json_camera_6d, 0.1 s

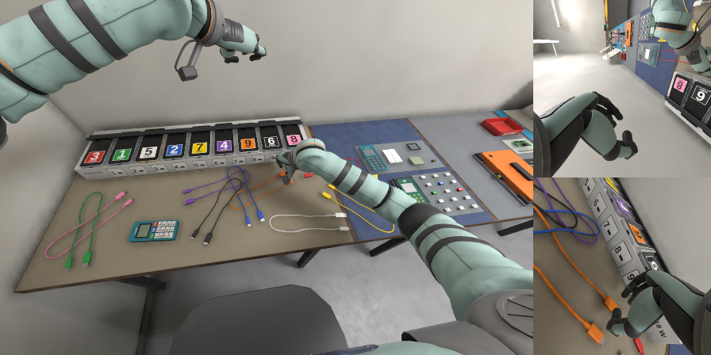R 64 -24 687, 6 53 84, -53 -70 48, 12, tips 14 22 91, 15 57 92, 5 36 62. L -50 -266 431, -5 -16 99, -99 13 -3, 13, tips 14 -22 90, 14 -57 91, 5 -36 63. Base. Head -9 46. Camera 1329, 2 -58 -82
{"right": {"position": [0.064, -0.024, 0.687], "rotation": [-0.848, 0.474, -0.238, -0.527, -0.701, 0.481], "gripper": 0.012, "thumb": [0.014, 0.022, 0.091], "index": [0.015, 0.057, 0.092], "middle": [0.005, 0.036, 0.062]}, "left": {"position": [-0.050, -0.266, 0.431], "rotation": [0.128, 0.978, 0.162, -0.990, 0.135, -0.033], "gripper": 0.013, "thumb": [0.014, -0.022, 0.090], "index": [0.014, -0.057, 0.091], "middle": [0.005, -0.036, 0.063]}, "base": [0.000, 0.000, 0.000], "head": [-0.149, 0.798]}

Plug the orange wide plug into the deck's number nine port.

{"right": {"position": [0.060, -0.016, 0.698], "rotation": [-0.851, 0.471, -0.233, -0.521, -0.704, 0.483], "gripper": 0.013, "thumb": [0.014, 0.021, 0.091], "index": [0.015, 0.057, 0.091], "middle": [0.005, 0.036, 0.062]}, "left": {"position": [-0.051, -0.266, 0.431], "rotation": [0.127, 0.979, 0.162, -0.990, 0.134, -0.033], "gripper": 0.012, "thumb": [0.014, -0.021, 0.090], "index": [0.014, -0.057, 0.091], "middle": [0.005, -0.036, 0.063]}, "base": [0.000, 0.000, 0.000], "head": [-0.149, 0.798]}
